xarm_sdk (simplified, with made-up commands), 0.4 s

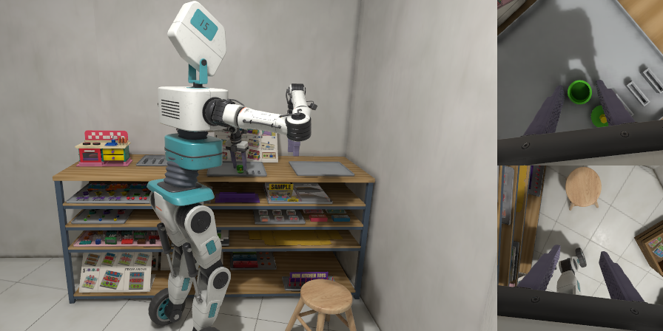R 352 -328 240, 0 0 -100, -48 -88 0, 70. L 488 228 25, 27 12 -96, 39 -92 0, 57. Base. Camera -737 -1365 565, 61 75 -26, 78 -62 2
right.set_servo_cartesian([351.8, -328.3, 239.8, -179.9, 0.0, -28.9])
right.set_gripper_position(467)
left.set_servo_cartesian([487.9, 228.4, 25.0, -180.0, -17.2, 22.8])
left.set_gripper_position(382)
base.move(0.0, 0.0, 0.0)

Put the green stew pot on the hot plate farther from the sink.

right.set_servo_cartesian([351.9, -328.3, 239.8, -179.9, 0.0, -28.8])
left.set_servo_cartesian([487.8, 228.4, 24.9, -180.0, -17.3, 22.8])
left.set_gripper_position(189)
